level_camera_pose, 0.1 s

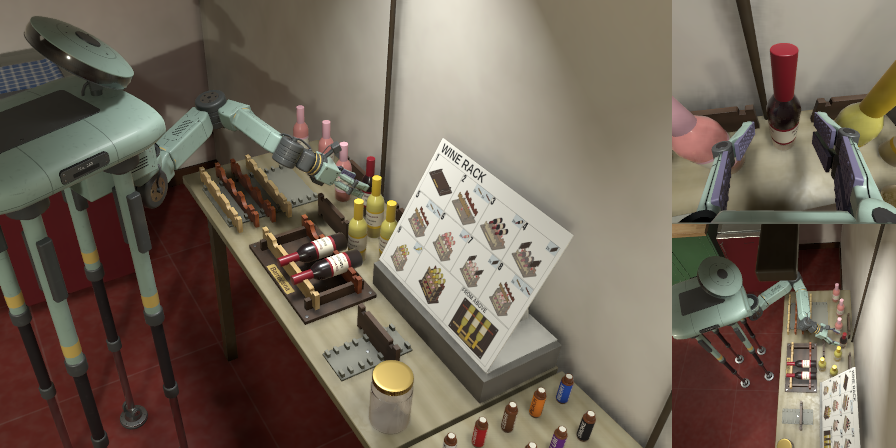R 71 1116 1678, 77 57 28, 34 0 -94, 73. Base. Camera 1238, 1 60 80, 100 -1 0
R518779669577557528534500406073 B500500500

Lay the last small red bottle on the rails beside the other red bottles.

R524784672577557528534500406060
